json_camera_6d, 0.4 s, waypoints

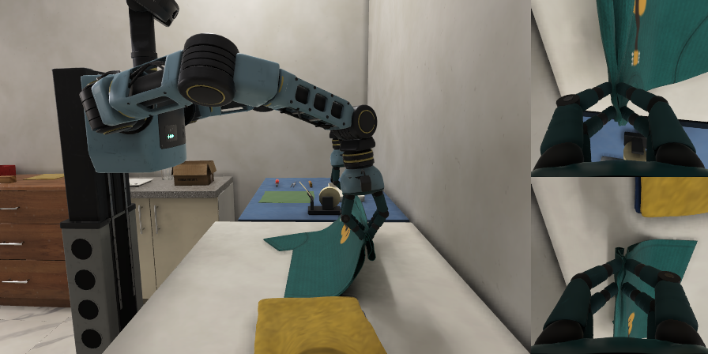R 210 108 796, 16 98 15, -98 14 14, 1, tips 19 -3 130, 19 14 130, -19 10 128, -19 -8 128. L 255 42 1190, 16 98 16, -98 14 14, 1, tips 18 2 129, 19 -15 129, -19 -10 127, -19 7 127. Base. Camera 1173, -3 -99 -17
{"right": {"position": [0.210, 0.108, 0.796], "rotation": [-0.113, 0.173, -0.978, -0.981, 0.139, 0.138], "gripper": 0.001, "thumb": [0.019, -0.003, 0.130], "index": [0.019, 0.014, 0.130], "middle": [-0.019, 0.010, 0.128], "ring": [-0.019, -0.008, 0.128]}, "left": {"position": [0.255, 0.042, 1.190], "rotation": [-0.120, 0.175, -0.977, -0.980, 0.136, 0.145], "gripper": 0.001, "thumb": [0.018, 0.002, 0.129], "index": [0.019, -0.015, 0.129], "middle": [-0.019, -0.010, 0.127], "ring": [-0.019, 0.007, 0.127]}, "base": [0.000, 0.000, 0.000]}

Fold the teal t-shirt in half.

{"right": {"position": [0.220, 0.060, 0.786], "rotation": [-0.113, 0.176, -0.978, -0.967, 0.207, 0.149], "gripper": 0.000, "thumb": [0.019, 0.022, 0.112], "index": [0.019, -0.025, 0.103], "middle": [-0.019, -0.023, 0.105], "ring": [-0.019, 0.024, 0.104]}, "left": {"position": [0.265, -0.006, 1.181], "rotation": [-0.121, 0.178, -0.977, -0.967, 0.200, 0.156], "gripper": 0.000, "thumb": [0.018, -0.021, 0.113], "index": [0.019, 0.023, 0.104], "middle": [-0.019, 0.018, 0.108], "ring": [-0.019, -0.020, 0.108]}, "base": [0.000, 0.000, 0.000]}
